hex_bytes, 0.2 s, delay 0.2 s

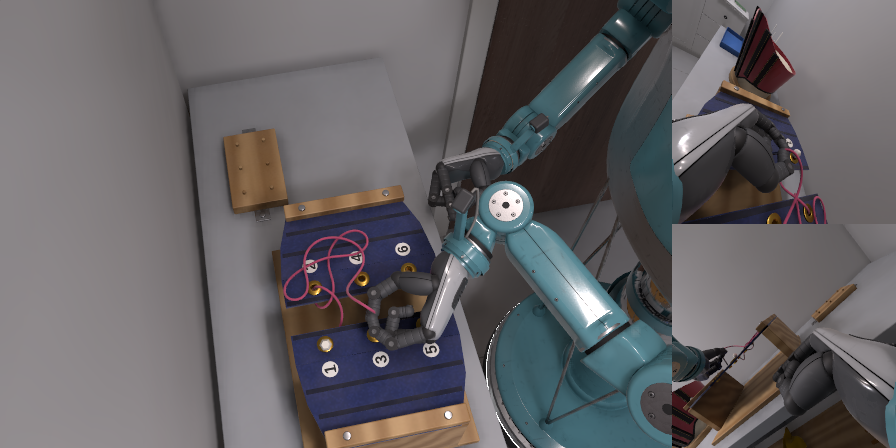R 153 862 539, -21 0 -98, -98 -1 21, 0, tips 21 44 80, 18 47 124, 6 44 74. L 11 761 326, -98 19 -8, -13 -25 96, 0, tips 15 -40 105, 20 -48 107, 7 -45 62. Base. Camera 1674, -2 85 52, 100 3 0

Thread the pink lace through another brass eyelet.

800800800800800800FFF8008008008008008008008008007D07F480C7E27FA806FFF800800800800800800800800800800800800
